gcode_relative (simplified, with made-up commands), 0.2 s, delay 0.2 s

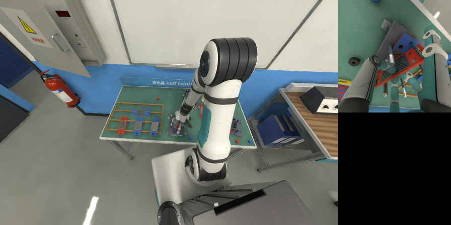R 421 -28 67, 11 14 -98, 65 73 18, 3, tips 0 -9 132, 97 -32 142, 6 8 133, -6 9 133, -99 -32 141. Base. Camera 11 167 828, 56 -16 -82, -27 -96 0

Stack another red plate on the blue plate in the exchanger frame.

G91 G1 X-0.5 Y-0.7 Z6.4 A0.0 B0.0 C0.0 S0.0
M100 (little) 1.7 1.5 0.0
